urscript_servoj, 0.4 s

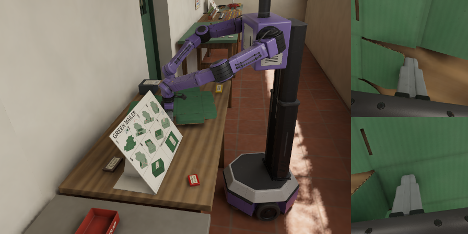R joints 84 13 59 57 -58 -70 63, 589 -114 15, 0 0 -100, 3 100 0, 0. L joints 73 25 81 60 -70 -79 56, 596 165 20, 0 -7 -100, 3 100 -7, 0. Torso joints 819. Base. Camera 516 1535 781, 3 -88 -48, -100 1 -8
servoj([1.4577, 0.2301, 1.0332, 0.9989, -1.0043, -1.2247, 1.1039]) # right
rq_move(255) # right
servoj([1.2810, 0.4403, 1.4127, 1.0451, -1.2136, -1.3706, 0.9797]) # left
rq_move(255) # left
set_torso([0.819])
set_base([0.000, 0.000, 0.0000])

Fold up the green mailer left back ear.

servoj([1.4491, 0.2286, 1.0341, 0.9851, -1.0043, -1.2216, 1.0926]) # right
servoj([1.2380, 0.5569, 1.5585, 1.1092, -1.0001, -1.2851, 0.7623]) # left
set_base([0.000, 0.000, 0.0003])
